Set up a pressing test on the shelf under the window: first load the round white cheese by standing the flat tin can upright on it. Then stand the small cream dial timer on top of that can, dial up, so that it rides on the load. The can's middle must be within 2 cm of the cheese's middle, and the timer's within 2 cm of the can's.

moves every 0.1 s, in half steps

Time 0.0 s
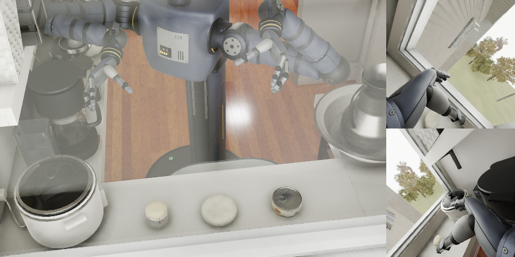C544 R429743535546535418413500451096t515488623i521606624m504606625r487607622l472604602e357725618 L531706510433527431427490568096t515512623i521394624m504394625r487393622l472396602e598751567

hold
R511506504
R526516510
R545526515
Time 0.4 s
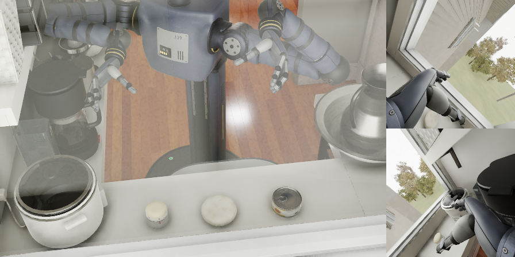C544 R433745536546535418413500451096t515488623i521606624m504606625r487607622l472604602e359725616 L531706511433527431427490568096t515512623i521394624m504394625r487393622l472396602e598751567

R564534518
R580536520
R591536522
R590530520502500510500e593474424
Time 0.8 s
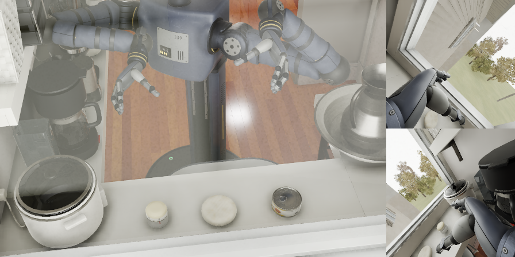C544 R450753541545535418413499451096t515488623i521606624m504606625r487607622l472604602e371725600 L531706510433527431427490567096t515512623i521394624m504394625r487393622l472396602e598751567

R581520515505498521500e603434449
R571510511507498531500e604418469
R500500502500500500500
R500498500
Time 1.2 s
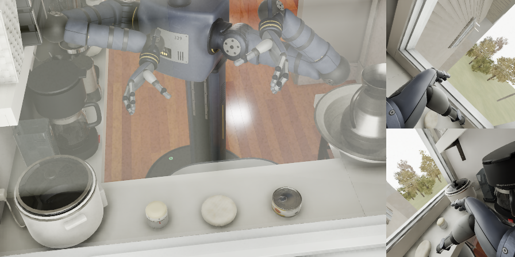C544 R456755542543539419413495451096t515488623i521606624m504606625r487607622l472604602e382720594 L531706510433527431427490568096t515512623i521394624m504394625r487393622l472396602e598751567

L500500502
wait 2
R502500500
Re497512496
Re495522495
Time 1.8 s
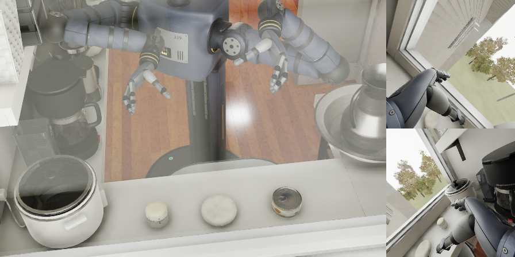C544 R456754542543539419413495451096t515488623i521606624m504606625r487607622l472604602e382721594 L530706511433527431427490568096t515512623i521394624m504394625r487393622l472396602e598751567

Re493526495
hold
hold
hold
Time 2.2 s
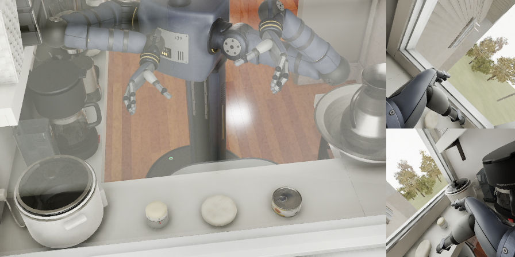C544 R456755542543539419413495451096t515488623i521606624m504606625r487607622l472604602e381724593 L531706510433527431427490568096t515512623i521394624m504394625r487393622l472396602e598751567

hold
R498498498 L500500502
R481494497499500496500e483486519 L487496508498506502500
R465488496497500492500e467474536 L473490519499512504500
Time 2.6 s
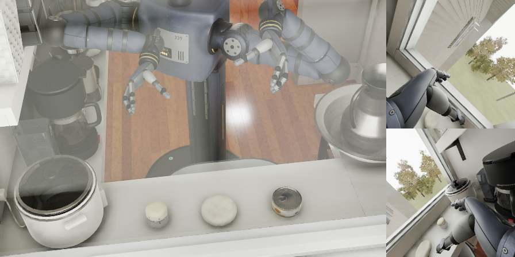C544 R455754541544539419413496451096t515488623i521606624m504606625r487607622l472604602e379723595 L530706511431526432428489569096t515512623i521394624m504394625r487393622l472396602e598751567

R450482492496500490500e451482548 L460484529497520507500
R442480489499500492500 L453482536493526509500
R439478487499500496500 L453484534493530509500
R441474485 L456486529494532511500
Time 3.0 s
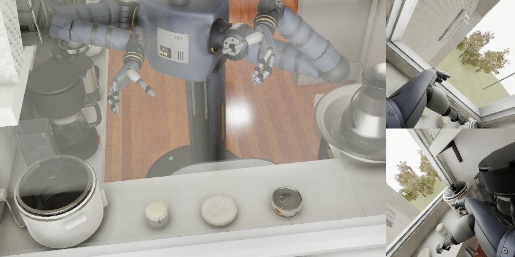C544 R443750539546535418413500451096t515488623i521606624m504606625r487607622l472604602e368721606 L520702518419520445442488581096t515512623i521394624m504394625r487393622l472396602e598750567

R447474484 L456484529494534511500
R453476487 L456484531494532511500
R464480490 L456486531495530509500
R472484492 L458486529495526509500
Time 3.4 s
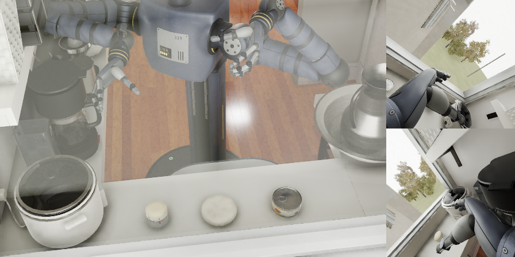C544 R433745536546535418413500451096t515488623i521606624m504606625r487607622l472604602e360722615 L510699525407511465464488592096t515512623i521394624m504394625r487393622l472396602e597752566

R485492496 L463488524497520507500
L473490519499514504500
R500500500 L485494510498508502500
hold
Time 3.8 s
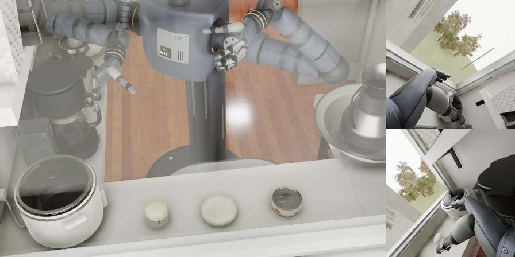C544 R431744535546535418413499451096t515488623i521606624m504606625r487607622l472604602e359722617 L504697530403507475475489596096t515512623i521394624m504394625r487393622l472396602e598750567

hold
hold
hold
hold
Le496502490
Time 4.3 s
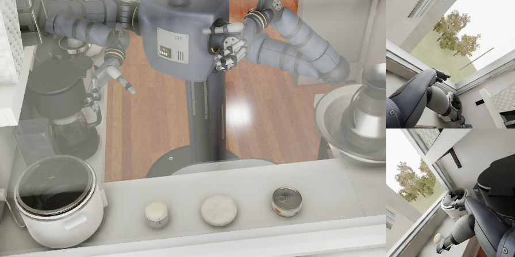C544 R431744535546535418413499451096t515488623i521606624m504606625r487607622l472604602e359722617 L504697530403507475475489596096t515512623i521394624m504394625r487393622l472396602e598751567

hold
Le491506483
Le487508480
Le486512478
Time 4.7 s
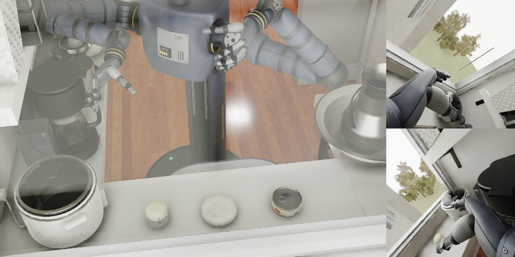C544 R431744535546535418413499451096t515488623i521606624m504606625r487607622l472604602e359722617 L504697530403507475475489596096t515512623i521394624m504394625r487393622l472396602e596752563

Le484512476
Le477514469
Le470516462
Le458520452
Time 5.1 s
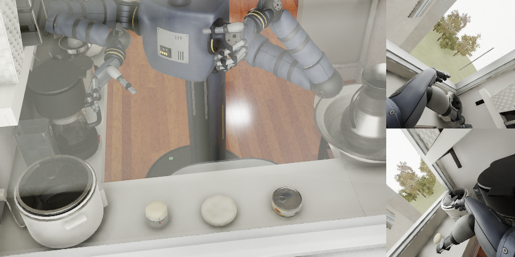C544 R431744535546535418413499451096t515488623i521606624m504606625r487607622l472604602e359722617 L504697530403507475475489596096t515512623i521394624m504394625r487393622l472396602e591756557

Le449520447
Le440522443
Le434520444
Le431516446
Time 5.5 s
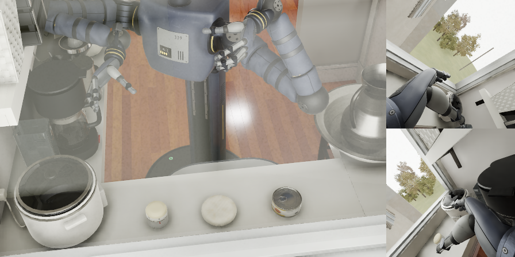C544 R431744535546535418413499451096t515488623i521606624m504606625r487607622l472604602e359722617 L504697530403507475475489596096t515512623i521394624m504394625r487393622l472396602e578760545

Le450510464
hold
hold
hold
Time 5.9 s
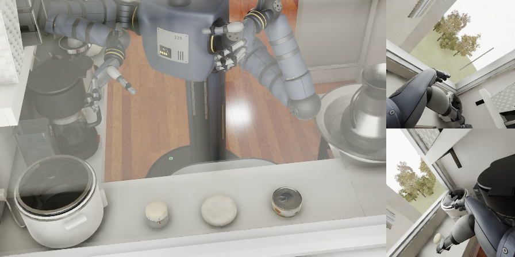C544 R431744535546535418413499451096t515488623i521606624m504606625r487607622l472604602e359722617 L504697530403507475475489596096t515512623i521394624m504394625r487393622l472396602e572761540

L491496483498506502500
L480492461497514507500
L470492438495520509500
R500500498 L470498424494526511500
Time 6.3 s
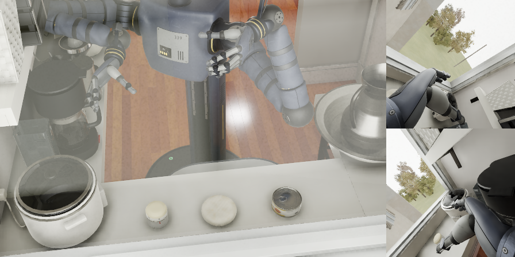C544 R431744535546535418413500451096t515488623i521606624m504606625r487607622l472604602e359722617 L499695520401502487487491599096t515512623i521394624m504394625r487393622l472396602e567767538

L479524418492528513500
L492556424492528513500
L512582447493522509500
L530596473494514503500e475602547
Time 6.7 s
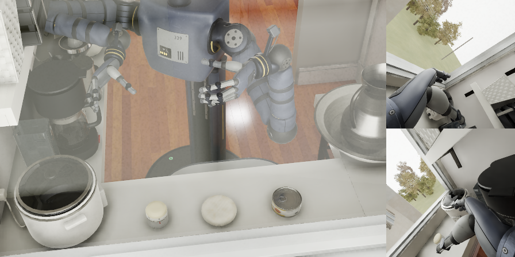C544 R431744535546535418413500451096t515488623i521606624m504606625r487607622l472604602e359722617 L499708507400494506506496600096t515512623i521394624m504394625r487393622l472396602e557787541

L539600494495506497500
L541598505497502492500
L542596511498496490500
L545596513500490488500
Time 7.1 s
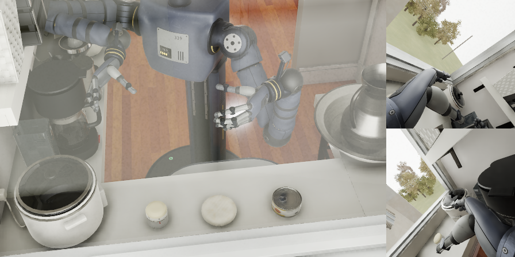C544 R431744535546535418413499451096t515488623i521606624m504606625r487607622l472604602e359722617 L508730508400499505505498600096t515512623i521394624m504394625r487393622l472396602e556805554

L546596511501484484500
L550592508501480482500e504548572
L552586506503476479500e503542568
L551582502505472479500
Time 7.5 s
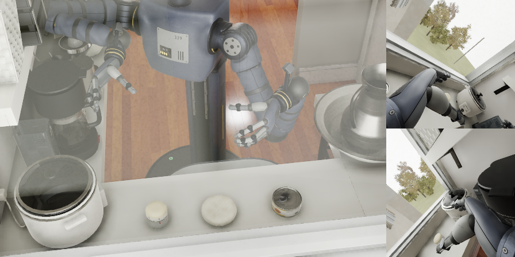C544 R431744535546535418413499451096t515488623i521606624m504606625r487607622l472604602e359722617 L519750509402513489488496599096t515512623i521394624m504394625r487393622l472396602e556816570

L548574498505470479500
L548566496505470479500
L548558494507470479500
L545554491507468481500
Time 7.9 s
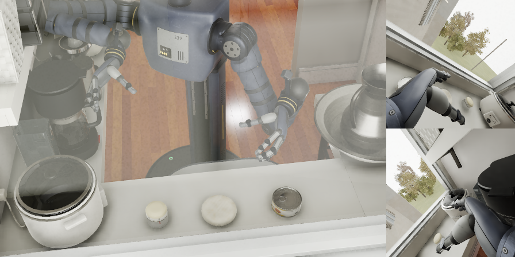C544 R431744535546535418413499451096t515488623i521606624m504606625r487607622l472604602e359722617 L530765507410529468465495594096t515512623i521394624m504394625r487393622l472396602e558822583

L543550489507468481500
L543546489507470481500
L542542487507470481500
L542542485507468481500
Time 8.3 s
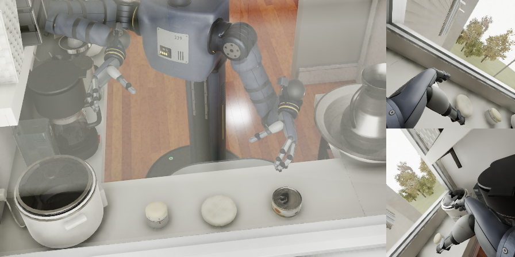C544 R431744535546535418413499451096t515488623i521606624m504606625r487607622l472604602e359722617 L540775504425543450444497583096t515512623i521394624m504394625r487393622l472396602e558823590

L542540483507468481500
L542538481507470483500
L541538479509470482500
L543536479509468482500
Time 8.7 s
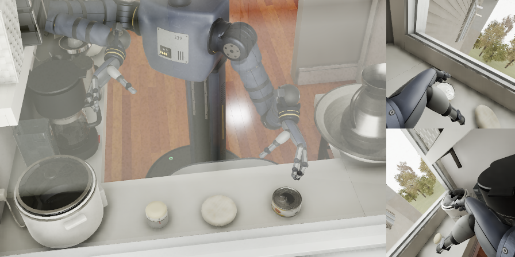C544 R431744535546535418413499451096t515488623i521606624m504606625r487607622l472604602e359722617 L550784499444555438426501567096t515512623i521394624m504394625r487393622l472396602e558824594

L539532480507470483500
L535528480506474485500
L528522485504480489500
L519516491503486493500
